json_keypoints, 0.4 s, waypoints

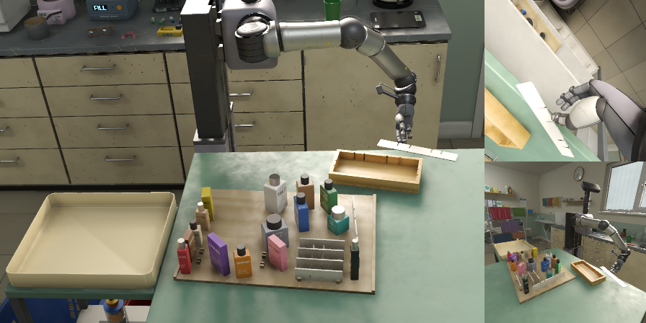R 512 -183 4, -4 -100 -9, 0 9 -100, 13, tips 13 27 105, 20 52 106, 5 52 106, -8 34 55. Base. Camera 268 -1876 1102, -13 81 -57, 99 10 -8
{"arm": {"points": [517.0, -64.0, 15.0, 511.9, -184.9, 20.6, 512.0, -182.0, -11.9], "thumb": [12.7, 26.8, 104.7], "index": [20.0, 52.2, 105.8], "middle": [5.5, 51.9, 105.5], "ring": [-8.3, 33.7, 55.2]}, "base": [0.0, 0.0, 0.000]}

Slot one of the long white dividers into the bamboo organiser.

{"arm": {"points": [516.7, -104.5, 13.0, 511.5, -225.4, 18.6, 511.7, -222.5, -14.0], "thumb": [12.6, 26.6, 104.7], "middle": [5.4, 51.9, 105.6], "ring": [-8.3, 33.7, 55.1]}, "base": [0.2, 0.2, 0.000]}
